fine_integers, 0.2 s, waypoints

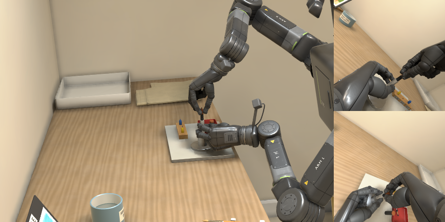R 467 -121 140, 0 0 -100, 98 -19 -1, 1, tips 15 39 124, 23 54 125, 6 56 125, -9 40 60, -21 39 55. L 467 -115 82, 55 -83 -9, -83 -55 0, 6, tips 15 -35 124, 24 -56 126, 5 -57 125, -10 -43 56, -22 -42 51. Base. Camera 558 1551 741, 1 -94 -34, -100 1 -6
46656,-12134,13981,-24148,-19993,3,78,1477,3898,12395,2346,5382,12540,597,5568,12528,-948,4009,6043,-2129,3923,5499,46656,-11511,8250,17102,-9209,15643,636,1520,-3517,12420,2411,-5613,12586,537,-5693,12518,-1031,-4283,5584,-2210,-4220,5073,0,0,0

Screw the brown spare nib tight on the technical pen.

46744,-11999,13948,-28659,-12887,-13,0,1572,4639,12152,2256,4980,12379,592,5156,12358,-949,4061,5771,-2076,4033,5295,46645,-11499,8237,17102,-9209,15642,0,1724,-5615,11620,2119,-4320,12073,530,-4833,12153,-1067,-4233,5566,-2144,-4140,5140,1,2,2
